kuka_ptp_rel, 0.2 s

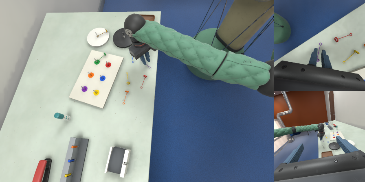R joints 5 30 31 142 -85 72 -19, 526 -329 301, 60 80 -7, 80 -60 1, 110. L joints 78 28 -84 92 -105 104 162, 808 79 37, -4 23 -97, 99 15 0, 15. Torso joints 595. Camera 978 432 692, -7 -34 -94, -86 50 -12

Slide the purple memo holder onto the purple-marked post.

L: PTP_REL {A1 -0.26, A2 -0.01, A3 -0.13, A4 -0.09, A5 -0.25, A6 -0.26, A7 -0.04}
L: GRIP(12.5)
